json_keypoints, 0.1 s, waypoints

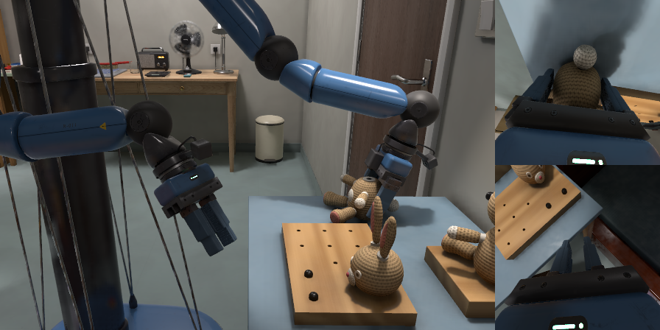R 442 -104 852, 64 0 -77, 0 -100 0, 26. L 564 264 807, -29 -20 -93, 57 -82 0, 85. Base. Camera 794 -542 1188, -53 78 -34, 83 56 0
{"right": {"points": [366.0, -103.8, 944.9, 442.4, -80.8, 852.4, 442.6, -126.3, 852.4]}, "left": {"points": [598.7, 288.1, 919.4, 593.4, 220.3, 807.3, 533.8, 307.3, 807.1]}, "base": [0.0, 0.0, 0.000]}

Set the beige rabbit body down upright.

{"right": {"points": [366.4, -103.6, 945.5, 442.4, -80.6, 852.7, 442.4, -126.1, 852.5]}, "left": {"points": [598.9, 288.7, 920.1, 596.6, 217.1, 808.3, 531.2, 310.1, 807.8]}, "base": [0.1, -0.3, 0.000]}
